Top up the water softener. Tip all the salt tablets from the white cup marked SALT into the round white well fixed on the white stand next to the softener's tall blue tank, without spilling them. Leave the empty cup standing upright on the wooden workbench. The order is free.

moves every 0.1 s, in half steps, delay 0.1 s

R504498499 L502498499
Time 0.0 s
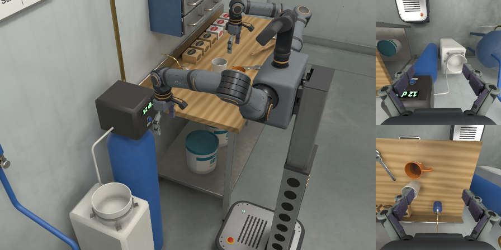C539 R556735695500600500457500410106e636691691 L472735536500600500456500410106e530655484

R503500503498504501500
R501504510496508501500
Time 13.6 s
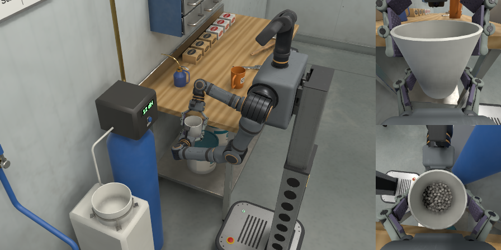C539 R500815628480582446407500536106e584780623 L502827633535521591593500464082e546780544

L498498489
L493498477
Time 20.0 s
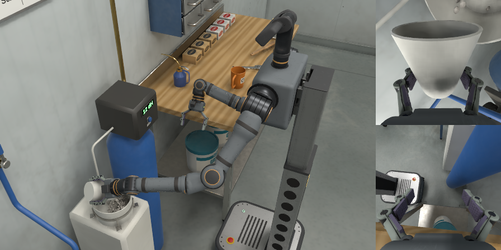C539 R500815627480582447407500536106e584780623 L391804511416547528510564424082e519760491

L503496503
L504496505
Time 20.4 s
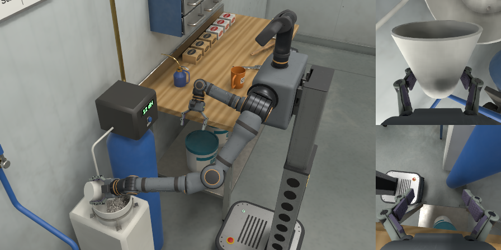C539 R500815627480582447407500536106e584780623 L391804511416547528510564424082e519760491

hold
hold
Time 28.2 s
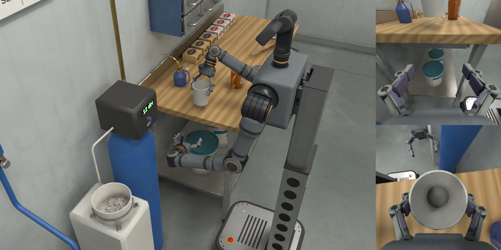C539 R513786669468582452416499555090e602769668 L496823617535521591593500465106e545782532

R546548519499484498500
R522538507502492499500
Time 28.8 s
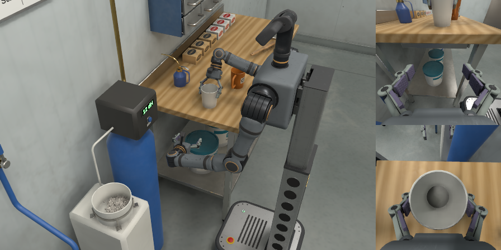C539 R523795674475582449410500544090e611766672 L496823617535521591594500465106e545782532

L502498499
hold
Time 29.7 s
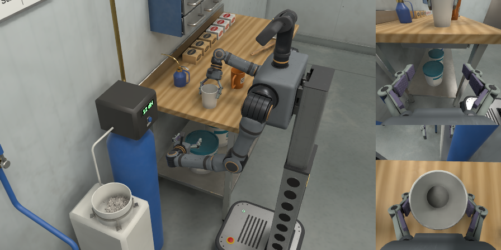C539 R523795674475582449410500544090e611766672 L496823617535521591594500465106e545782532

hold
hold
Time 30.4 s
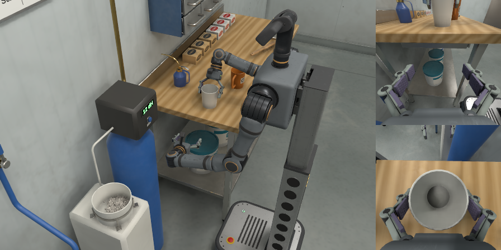C539 R524796674475582448410500544105e611766672 L496823617535521591594500465106e545782532

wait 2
R501492502
R503486503
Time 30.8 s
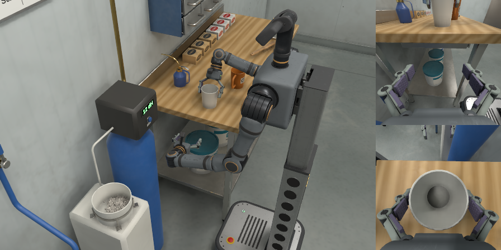C539 R524796674475582448410501544106e611766672 L496823617535521591594500465106e545782532

R506472510
R510458515
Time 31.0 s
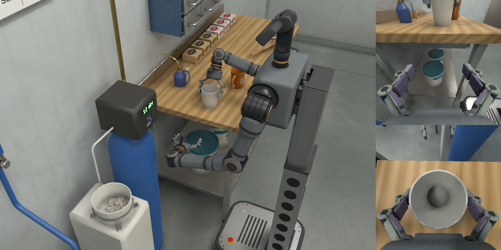C539 R524795674475582448410501544106e611766672 L496823617535521591594500465106e545782532

R517432528
R519410537
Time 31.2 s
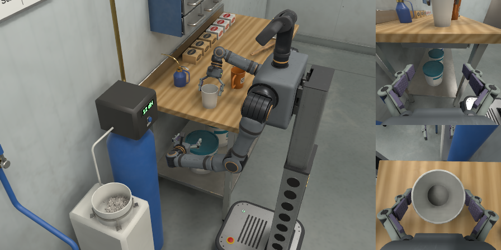C539 R524792675475582448410501544106e612764674 L496823617535521591594500465106e545782532

R523398541
R521404540
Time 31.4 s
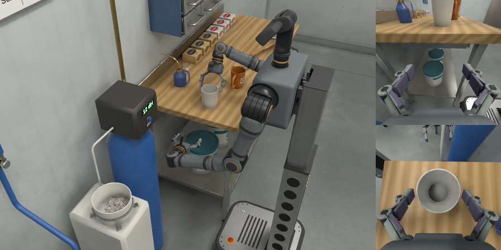C539 R526786678475582448410500544106e613760678 L496823617535521591594500465106e545782532

R518424530
R511446519
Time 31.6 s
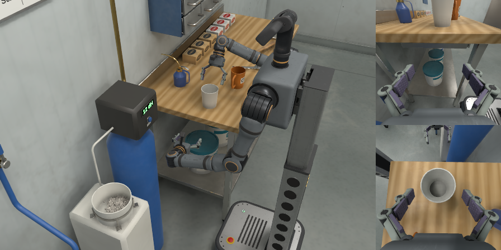C539 R527777682475582449410500544106e614754683 L496823617535521591593500465106e545782532

R507470508
hold
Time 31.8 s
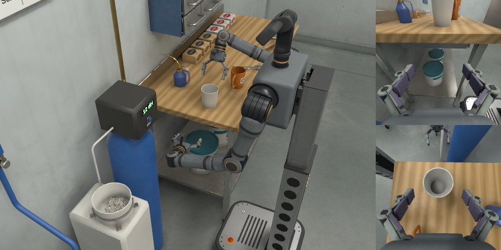C539 R529772684475582448410500544106e615751685 L496823617535521591594500465106e545782532

hold
hold
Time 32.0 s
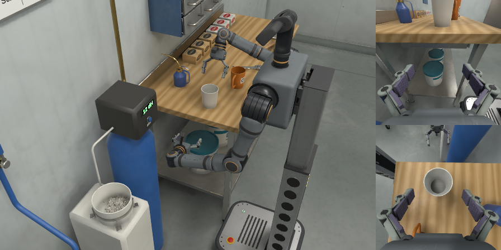C539 R529771685475582448410500544106e615750686 L496823617535521591594500465106e545782532

hold
hold
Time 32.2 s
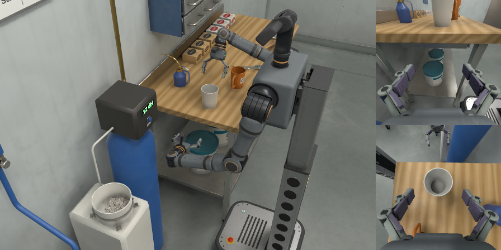C539 R529771685475582448410501544106e615750686 L496823617535521591594500465106e545782532

R502498496
hold
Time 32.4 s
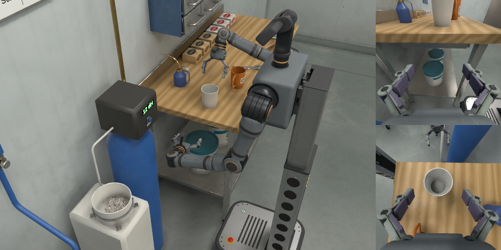C539 R529771685475582448410501544106e615750686 L496823617535521591594500465106e545782532

hold
R502498496
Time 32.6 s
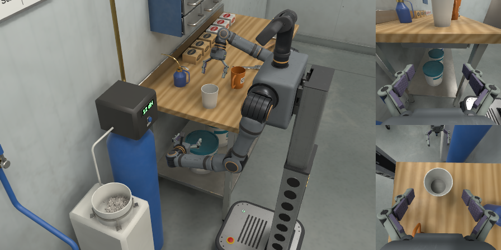C539 R529771685475582448410501544106e615750686 L496823617535521591594500465106e545782532

hold
hold
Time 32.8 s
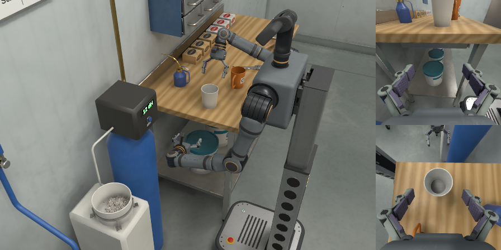C539 R529771685475582448410501544106e615750686 L496823617535521591594500465106e545782532

done
